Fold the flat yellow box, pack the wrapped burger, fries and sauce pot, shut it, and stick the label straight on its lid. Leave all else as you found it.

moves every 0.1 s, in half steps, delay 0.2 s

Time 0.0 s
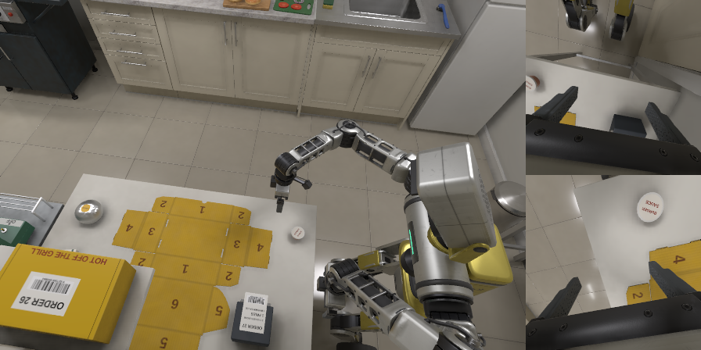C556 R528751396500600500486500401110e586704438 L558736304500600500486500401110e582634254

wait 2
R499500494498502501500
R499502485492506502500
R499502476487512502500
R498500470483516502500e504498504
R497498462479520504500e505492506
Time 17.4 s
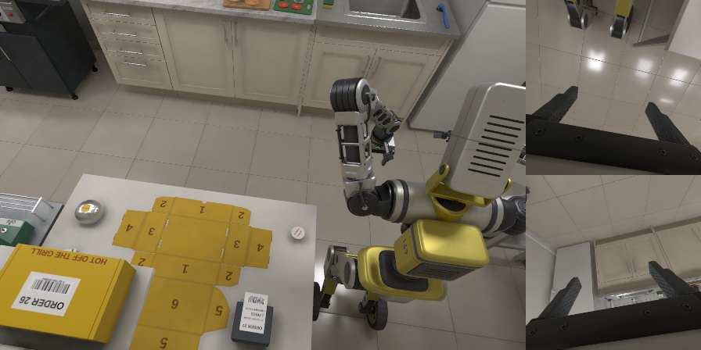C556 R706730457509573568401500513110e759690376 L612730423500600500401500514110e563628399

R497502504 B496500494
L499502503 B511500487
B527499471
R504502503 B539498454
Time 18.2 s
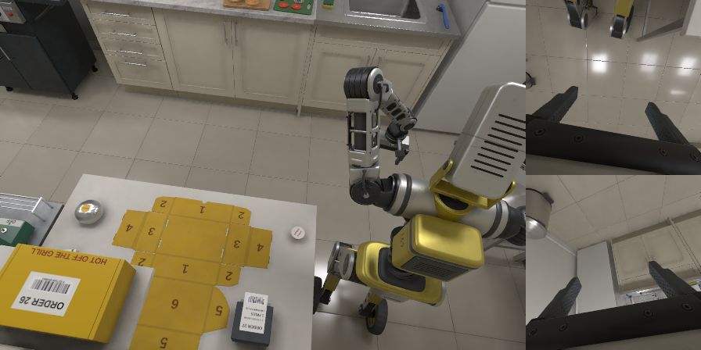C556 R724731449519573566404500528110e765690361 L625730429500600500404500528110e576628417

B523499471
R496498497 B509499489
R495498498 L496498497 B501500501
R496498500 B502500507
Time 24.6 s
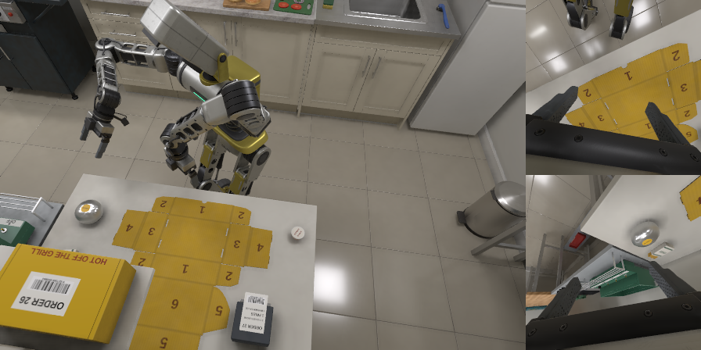C556 R344731432452573451572500430110e349690528 L440730403500600500572500430110e494628393

B520500527
B517500524
R499500503 L499500503 B515500520
B513500516
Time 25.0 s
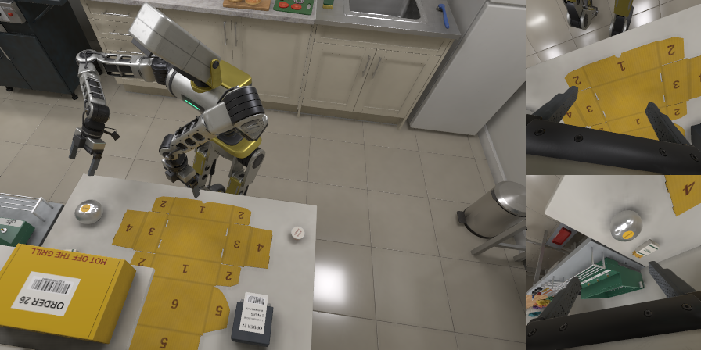C556 R342731412457573447578500438110e338690508 L441730393500600500578500437110e495628388

R499500503 B510500513
B506500509
B503500505
hold
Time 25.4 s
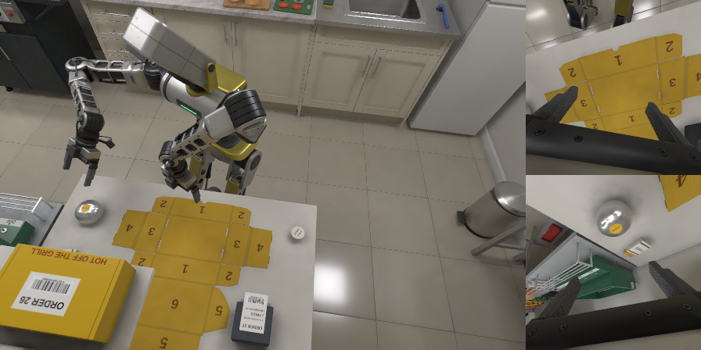C556 R342731401460573444581500442110e333690497 L441730387500600500581500442110e496628385

hold
hold
B499500507
B497500520
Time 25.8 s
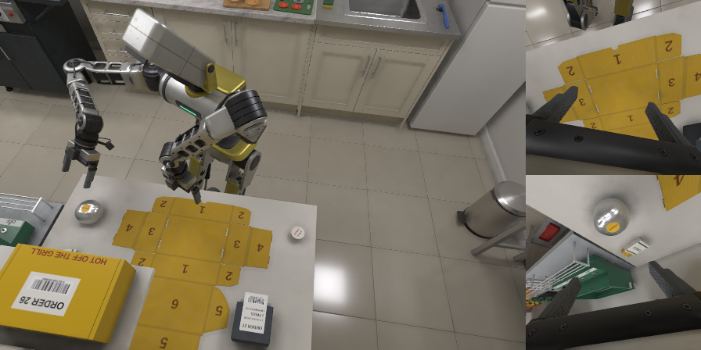C556 R342731399461573444582500443110e332690495 L442730387500600500582500442110e496628385

R502500499 B494500536
B492500549
R502500499 L503500501 B490499559
R501500497 B488499565
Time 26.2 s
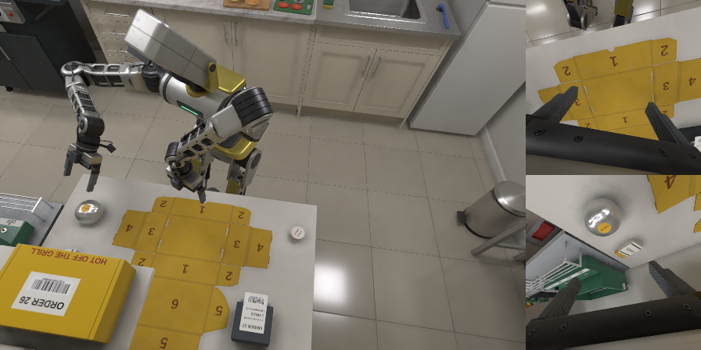C556 R346731395463573442584500446110e332690489 L446730387500600500584500446110e502628388

B488499567
B489499565
R500500500 B490500559
B492500548
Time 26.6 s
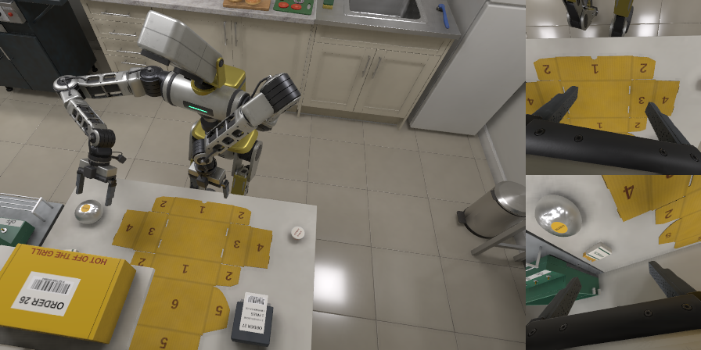C556 R364731379475573437593500463110e333690468 L464730390500600500593500462110e520628403

B494500535
R498500501 B497500519
R496500502
R496500502 L497500499
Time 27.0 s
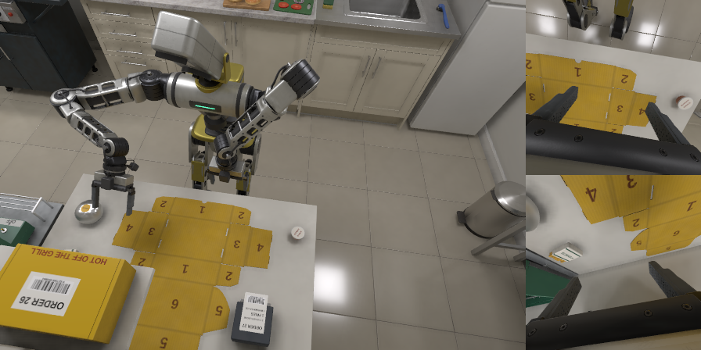C556 R384731368486573433598500480110e337690451 L481730396500600500598500480110e531628416

hold
L500500500
hold
hold
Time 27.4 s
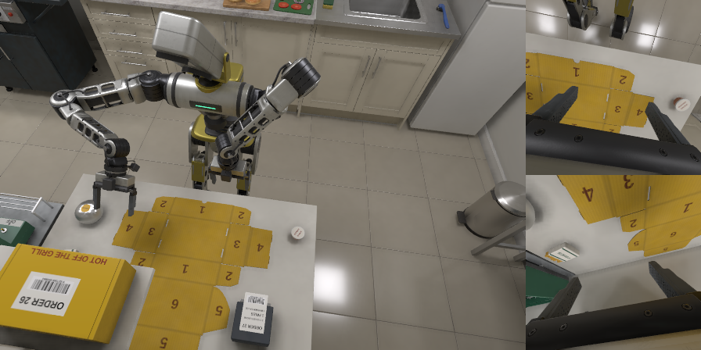C556 R385731367487573433598500481110e337690451 L481730396500600500598500481110e532628417

hold
R528520488511476508497 L502522459501500502492e514534460
R556540474521452516494 L506546417502498504483e529570423
R566548467525444519500 L508558400502498504500e535588418
R564546472525442519500 L506554403499498503492e532592430
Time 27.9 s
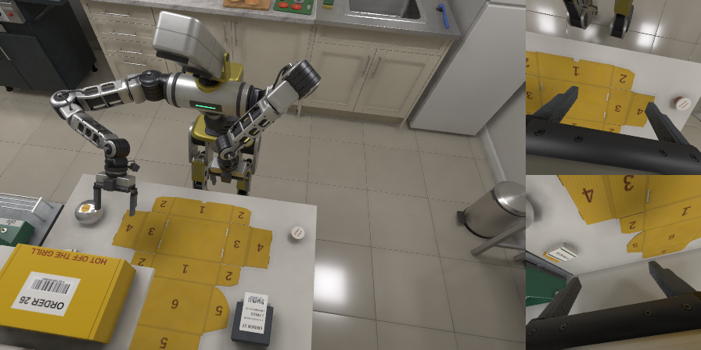C556 R386731367488574433599501483110e338690449 L481730395500600500598500480109e533631413

R562546476524442517500 L505552406497498504500e526594440
R563546473524444517495 L506552403498498505492e522596449
R561546474525444519500 L507554401500498504500e514598455
R562544476525442519497 L507554401500498504491e505598462
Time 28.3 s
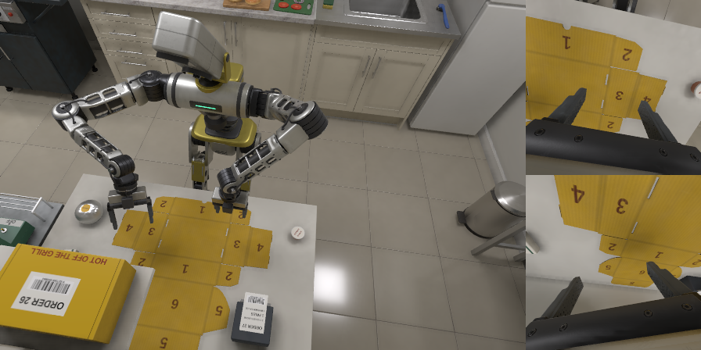C556 R402743360505586449593514533104e345690436 L482744371497600501598503482085e539651397

R560544477525442519500 L506552403500498504500e493592468
R557544476525442519497 L506552403499498503492e475580472
R557544476524444517500 L504552404499498503500e456564475
R555544475524444517497 L502548410498498505500
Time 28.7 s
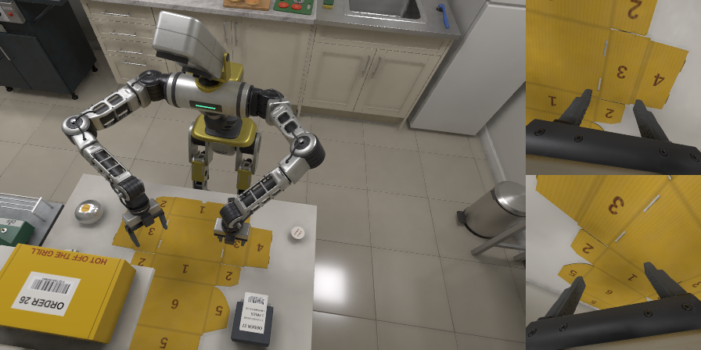C556 R415753354510595471568515572096e359691420 L484756350494600502599506484068e540672388

R552544474522444518500 L499528445
R550540475522448518500 L497508481
R531522487512466512500
R511508495
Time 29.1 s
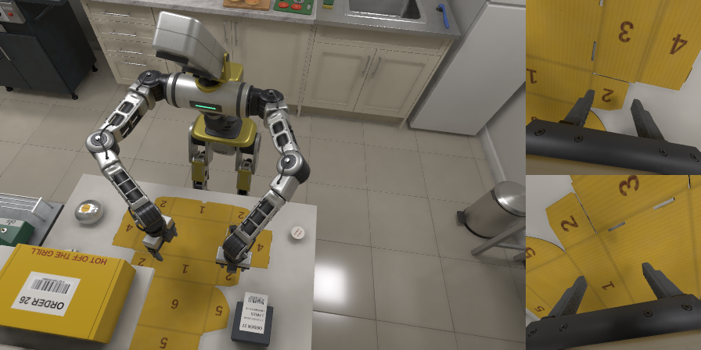C556 R428763348505600494529505596090e381696408 L485766332492600502599509486060e532685384

hold
R499500498500500500500
hold
hold
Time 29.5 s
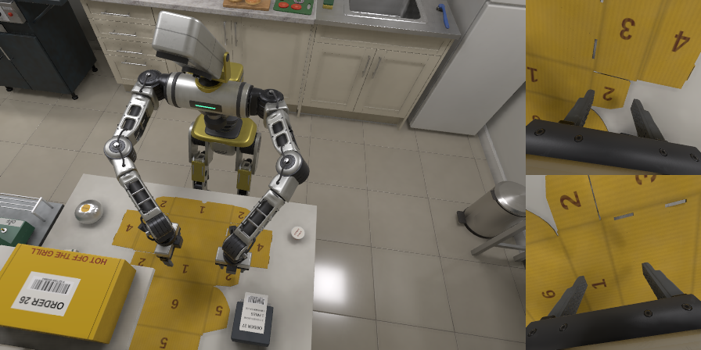C556 R432766347500600500514500599090e392698405 L484766332491600501599509486060e531685384

R500540500 L500514500
R500578500 L500530500
R502574499 L500536500
R499544498 L502532499
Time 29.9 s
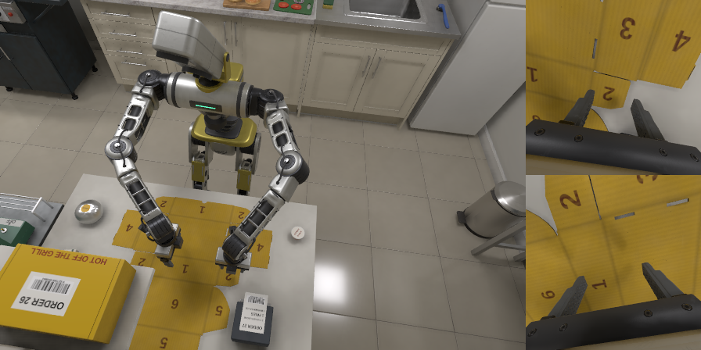C556 R432767346500600500514500599090e393700405 L484766332491600501599509486060e531686384

R501522502 L500518500
R499524503
hold
hold
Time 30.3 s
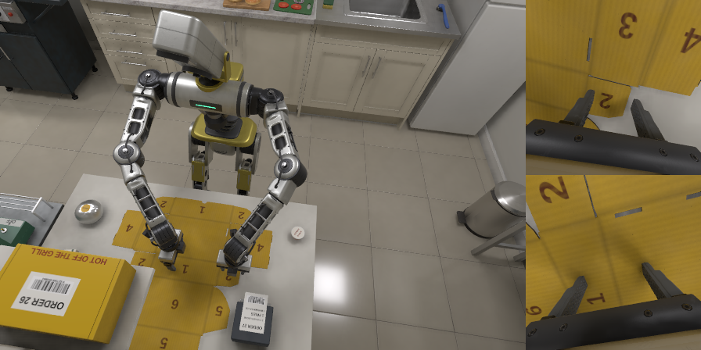C556 R432778346500600500514500599090e397705406 L485773332491600501599509485060e530690383

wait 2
L500502496
hold
L500504496
hold
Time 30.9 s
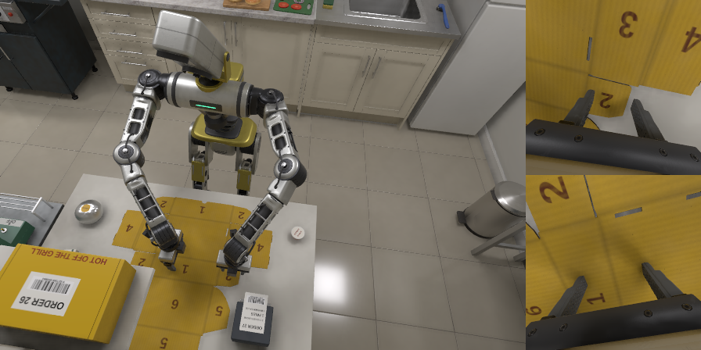C556 R432778346500600500514500599090e397705406 L485773332491600501599509486060e530690383

L499502498
L499504498
L499520498
L497536499
L490528498
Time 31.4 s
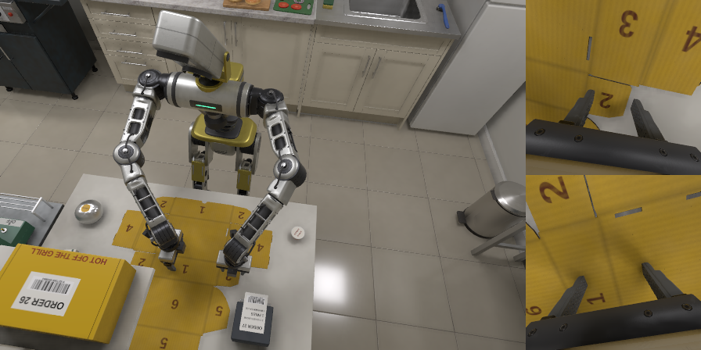C556 R432778346500600500514500599090e397705406 L485773332491600501599509486060e530690383

R501522502 L486508498
R504522503 L486496498
R505522502 L487486500
L482474500501500502500e495476498
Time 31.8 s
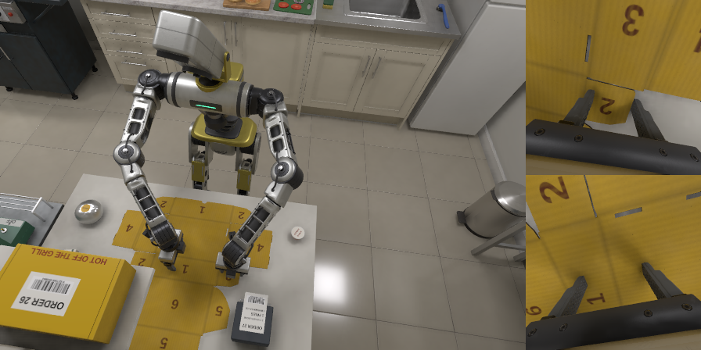C556 R432778346500600500514500599090e397705406 L483778332492600501599508486061e528693383

R507522501 L479466502e494474496
L474464502
L474468502
R504522503 L493488499502502508500
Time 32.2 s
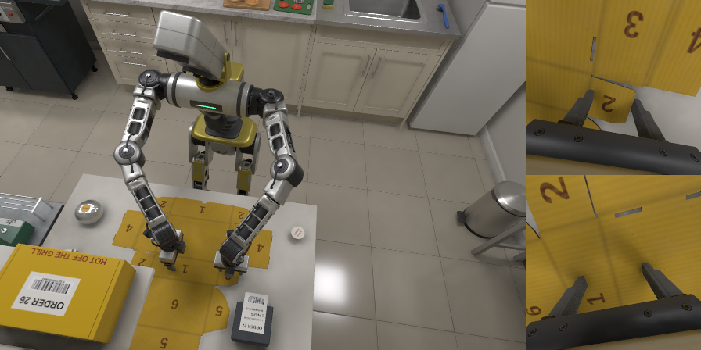C556 R432778346499600500514500599090e397705406 L483773332493600501599507486061e527689383

R501522502 L516512496502500513500
L524540495503500519500
R499522503 L518550496504500521500
L501536497502500513500
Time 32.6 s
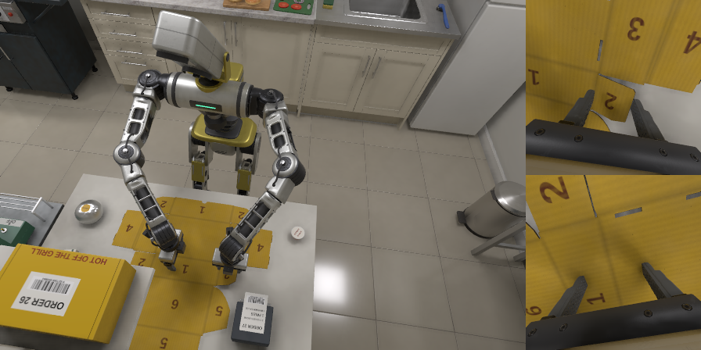C556 R432778346500600500514500599090e397705406 L482770332489599502598511486060e530688383

L486510498500500504500
L480492501499500503500
L482478500501500506500
L466452503504500512500e501478497
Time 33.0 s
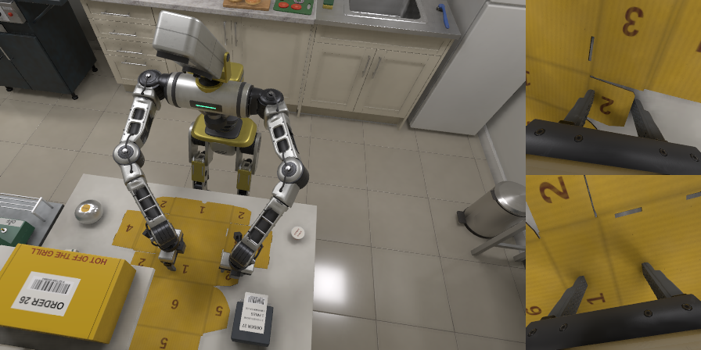C556 R432778346500600500514500599090e396705406 L484776332480598503597521486060e533694384

L446434504504500516492e499466498
L422440510504502521500
L412460512504502521491
L413490510502500521500
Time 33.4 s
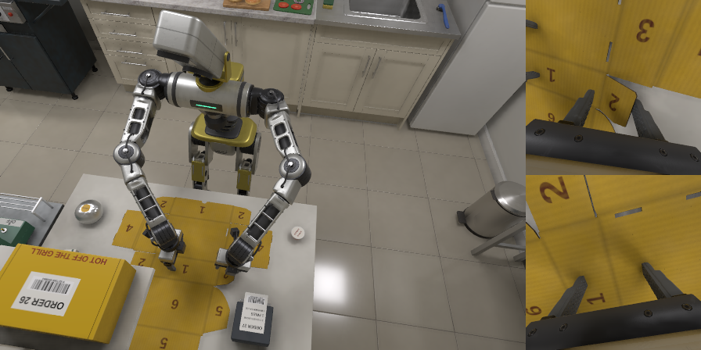C556 R432778346500600500514500599090e397705406 L478766332473596504595527487053e534689384

L415522509503500523500
L429552506504500521500
L448566503504500516500
L474546502503498510500
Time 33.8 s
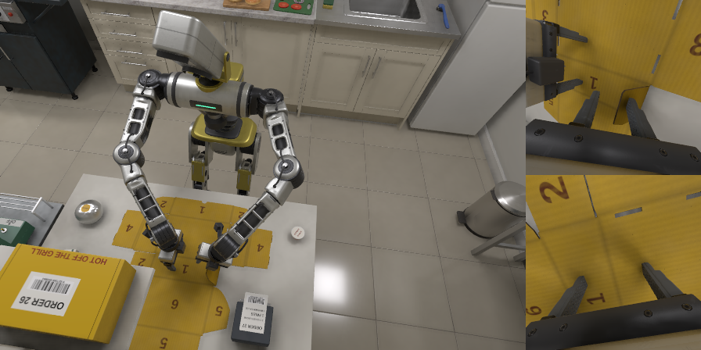C556 R432778346500600500514500599090e397705406 L459763335458590506589543487045e528693383

L491516500
hold
hold
hold
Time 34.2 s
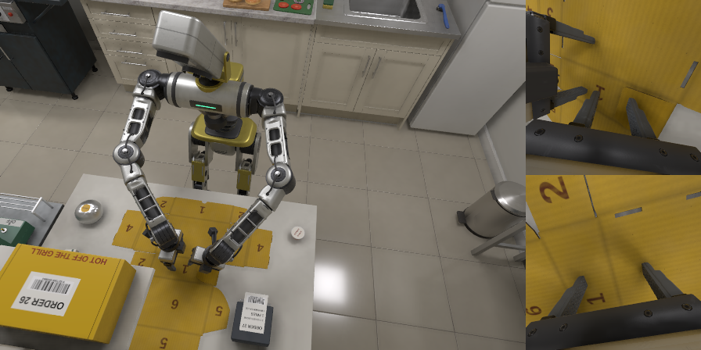C556 R432778346500600500514500599090e397705406 L452772336451587507586550488044e524701383

hold
L501504497
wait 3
L529464514492526493500e530460501
L558426536483550488500e559430502
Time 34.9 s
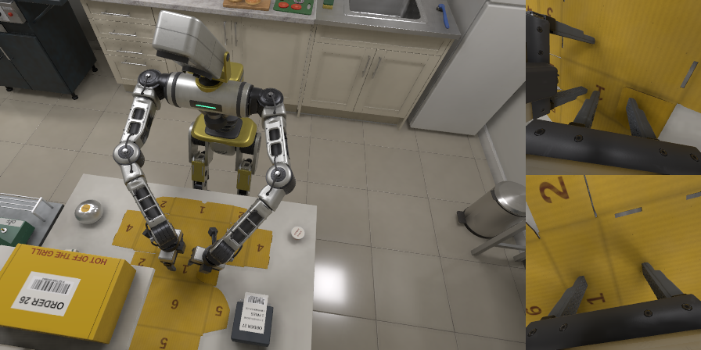C556 R432778346500600500514500599090e397705406 L452772336451587507586550488044e524701383

L559428565482556487500e572430511
L546452593481558485500e567440518
L532470609481558485500e555448520
L520484617483558484500e538460517
